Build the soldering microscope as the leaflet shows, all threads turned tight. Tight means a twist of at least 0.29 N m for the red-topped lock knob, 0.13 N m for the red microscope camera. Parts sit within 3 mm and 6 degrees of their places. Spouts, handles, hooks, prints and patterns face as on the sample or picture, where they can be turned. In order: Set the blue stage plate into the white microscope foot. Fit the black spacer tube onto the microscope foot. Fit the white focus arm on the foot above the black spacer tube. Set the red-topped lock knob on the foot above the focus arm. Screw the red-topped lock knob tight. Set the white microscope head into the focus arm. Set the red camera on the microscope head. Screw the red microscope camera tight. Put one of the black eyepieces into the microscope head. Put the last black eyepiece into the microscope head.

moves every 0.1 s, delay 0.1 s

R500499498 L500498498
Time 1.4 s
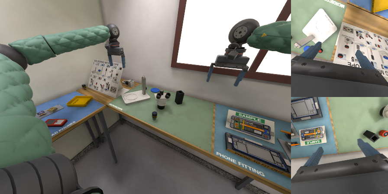C532 R599555362500600500411500546110e671520260 L448552431500600500411500546110e359522343 E528531

R500497498 L501496498
R501492499e498496506 L501491499e506492505
R501486499e498489506 L500485499e505485504
R500480498e498484506 L500480498e505479504
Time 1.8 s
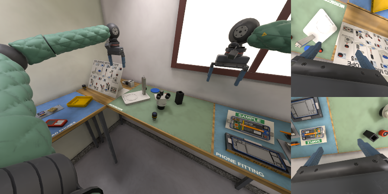C532 R599555362500600500411500546110e670520260 L448551431500600500411500546110e359523343 E528531

R500475498e498481506 L500475497e506476504
R500472498e497479506 L501471498e507475505
R501475498e497481506 L501474499e507476505
R501478499e498483506 L501477499e506478505
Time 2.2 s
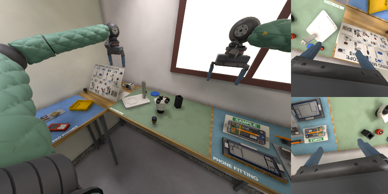C532 R599553362500600500411500546110e670520260 L448550431500600500411500546110e359523343 E528531

R501480499e498483506 L500479498e505479505
R500478498e498482506 L500478498e505477504
R500477498e498482506 L500477498e505477504
R500476498e498481506 L500475498e506476505
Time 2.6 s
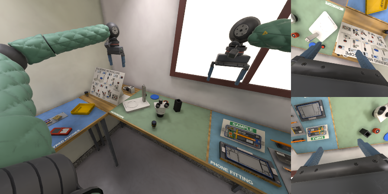C532 R599553362500600500411500546110e670520259 L448550430500600500411500546110e359523343 E528531

R500476498e497480506 L500475498e506476505
R501478498e498481506 L501477498e506476505
R501478499e498482506 L501478498e506477505
R500478499e498482506 L501478499e506476505
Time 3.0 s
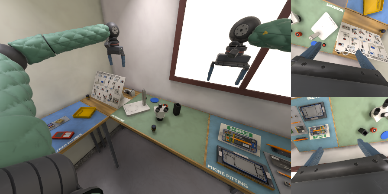C532 R599554362500600500411500546110e670520259 L448550430500600500411500546110e359523343 E528531

R500478498e498482506 L500478499e506477505
R500481498e498483506 L500480498e505477504
R501487498e498487506 L500486498e505482504
R501493498 L501492498e506489505
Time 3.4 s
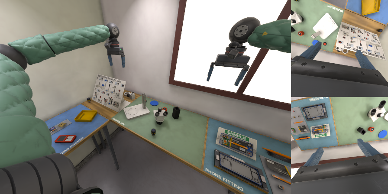C532 R599554362500600500411500546110e670520259 L448551430500600500411500546110e359523343 E528531

hold
hold
R500498499
hold
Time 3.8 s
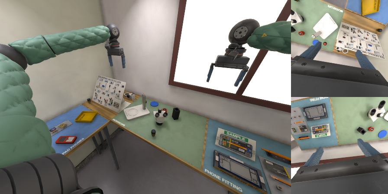C532 R599555362500600500411500546110e671519259 L448552430500600500411500546110e359522343 E528531

hold
B501501505
B504502517
B507503531
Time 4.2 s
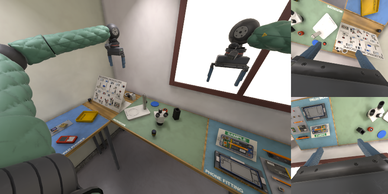C532 R599555362500600500411500546110e670519258 L448551430500600500411500546110e359522344 E528531

B510505543
B512508554
L499498499 B514509563
B516509571
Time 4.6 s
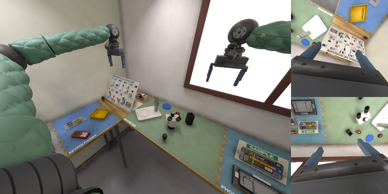C532 R598555363500600500411500546110e671519254 L447552431500600500411500546110e362522345 E528531

B516509572
B516510572
B516510572
B514509565
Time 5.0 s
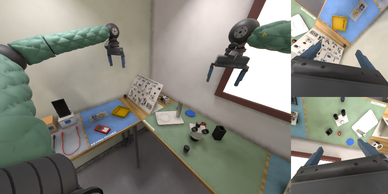C532 R599555362500600500411500546110e672519253 L447551430500600500411500546110e362522345 E528531

B512508557
B510506547
B508504536
B505503521
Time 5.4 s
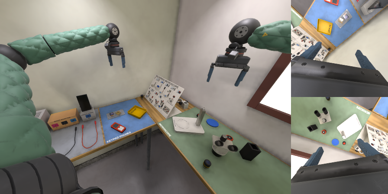C532 R599555362500600500411500546110e672519255 L448551430500600500411501546110e361522343 E528531

hold
hold
hold
hold
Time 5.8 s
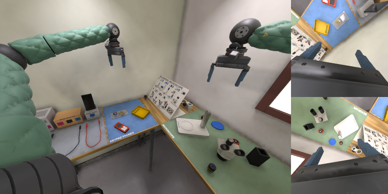C532 R599555362500600500411500546110e671519258 L448551430500600500411500546110e359522342 E528531

hold
B500500500 E496501
R501499498 E476505
E446511
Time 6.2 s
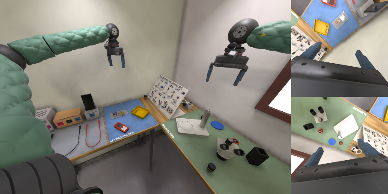C532 R597555363500600500411500545110e670519261 L446551430500600500411500545110e358522341 E527531

L502497497 E418517
E406520
E416518
E445512
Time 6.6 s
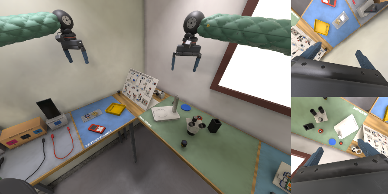C536 R556553383500600500402500519110e654518305 L392550407500600500402500519110e331520298 E511534

hold
hold
hold
hold
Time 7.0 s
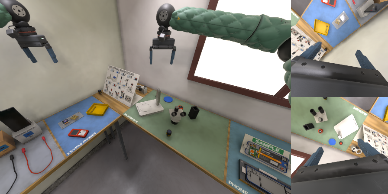C538 R524552391500600500400500500110e635517332 L359549382500600500400500500110e320519264 E501537

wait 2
R501500500500500500494
R501503502
R502511507500501500500
R502518512500502500500
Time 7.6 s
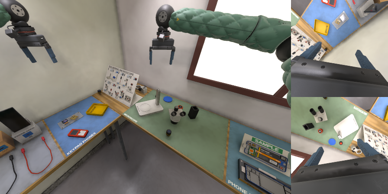C538 R524554392500600500400500500104e635517333 L359549382500600500400500500110e320519264 E500537

R503527519500503500500
R504534523500504500500
R506541526501504500500e491520512
R507544527501504501500
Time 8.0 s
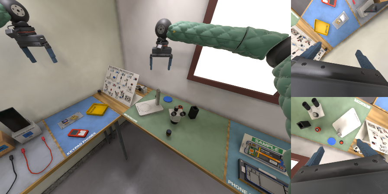C538 R525567401501600499400501505104e634523336 L359549382500600500400500500110e320519264 E500537

R508544526501505501500
R509542523500505500500
R511539520500504500500
R512537517501504500500e495519507
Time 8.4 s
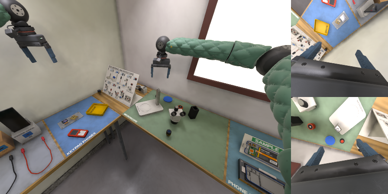C538 R528587412500600499401500512104e632532339 L359548382500600500400500500110e320519263 E500537

R513536515501504500500
R514533513501503500500
R517536511500503500500
R520537510500503500500
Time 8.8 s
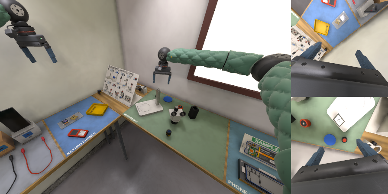C538 R534603419500600500401500517104e633540340 L359549382500600500400500500110e320519263 E500537

R523537508501503500500
R525535506501503500500
R523533504500504500500e505517498
R521530503500504500500e503515499
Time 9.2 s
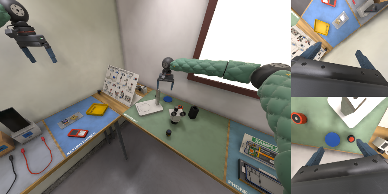C538 R543619423500600500402500522104e637549338 L359549382500600500400500500110e320519263 E500537

R520531502500504500500e501516500
R520532502500504500500
R518531503
R514527502501502500500
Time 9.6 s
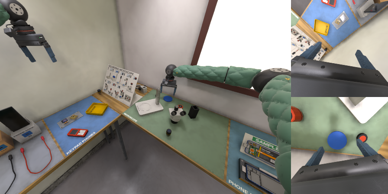C538 R551632425500600499404500527104e640553337 L358547382500600500400500500110e320519263 E500537

R510525500
R505516499
R502508499
R501503499500501500500
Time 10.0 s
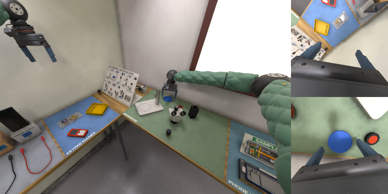C538 R554642425500600500404500529104e641559336 L358547382500600500400500500110e320519263 E500537

hold
hold
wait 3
R502497499
hold
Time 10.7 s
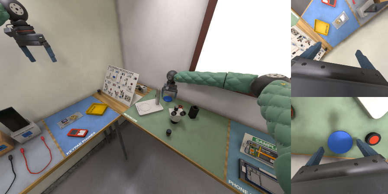C538 R555643425500600500404500530104e641559336 L358547382500600500400500500110e320519263 E500537

R501498498
hold
R501498499
hold
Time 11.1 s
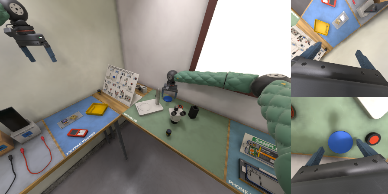C538 R555642425500600500404500530104e641559336 L358547382500600500400500500110e320519263 E500537

R500501499
R500504499
R500507499500499501500
R500509500
R500507499
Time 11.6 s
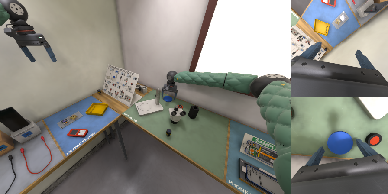C538 R555644425500600500404500529104e641560336 L358548382500600500400500500110e320519264 E500537

R500504499
hold
hold
R501498499501500500475
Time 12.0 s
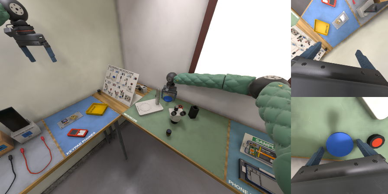C538 R554647425500600500404500529104e641562336 L358548382500600500400500500110e320519263 E500537

hold
hold
hold
hold
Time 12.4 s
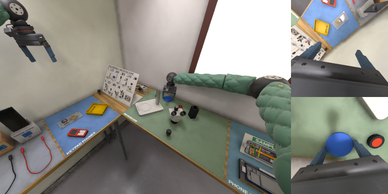C538 R554647425500600501404500529084e641561336 L358547382500600500400500500110e320519263 E500537

hold
R501496499
R501491499
R501480499
R501469498500501500500
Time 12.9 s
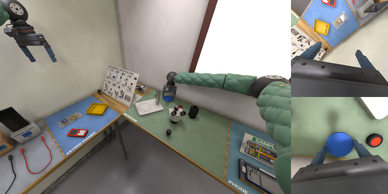C538 R554646425500600500404500529084e641561336 L358548382500600500400500500110e320519263 E500537

R501457498
R500448498500501500500
R499445497499501500500e495476502
R498447495499502500500
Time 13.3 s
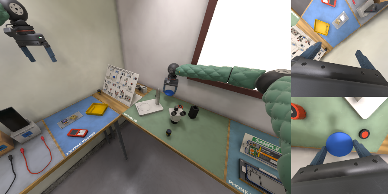C538 R554626425500600500405500530084e643554335 L358547382500600500400500500110e320519263 E500537

R496448493500502500500
R496454490
R495458487500501500500
R493462484
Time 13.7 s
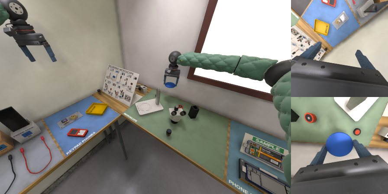C538 R552605422500600500405500532084e644543333 L358547382500600500400500500110e320519264 E500537

R490470480500501500500
R487474476500501500500e496488501
R486483473e497491501
R484488471499501500500e496494502
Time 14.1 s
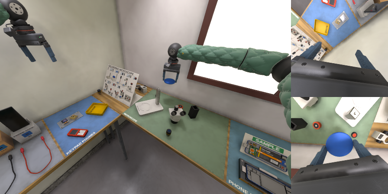C538 R547593413500600501406500534084e645537331 L358547382500600500400500500110e320519264 E500537

R480493469
R474494470500501501500
R466493472500502501500
R458492474
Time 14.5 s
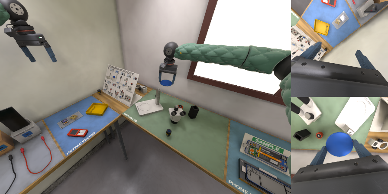C538 R537590400500600500406500535084e645534331 L358547382500600500400500500110e320519264 E500537

R451492481500501500500e464492523
R447495489500501500500e459493525
R449508494500501500500e458502526
R457524497500502500500e462513524
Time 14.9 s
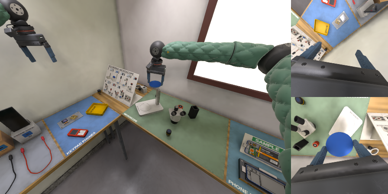C538 R515589394500600500407500537084e633531338 L358548382500600500400500500110e320519264 E500537

R469538498e470520520
R480546498500502501500e478526516
R489549498e485527512
R494547498501502501500
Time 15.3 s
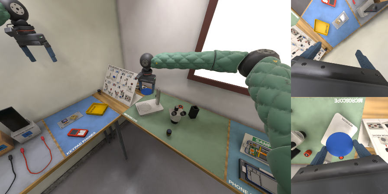C538 R503607393500600499408500540084e621537346 L359548382500600500400500500110e321518264 E500537

R497543498
R499538499500501500500
R500534499
R501532499500501500500
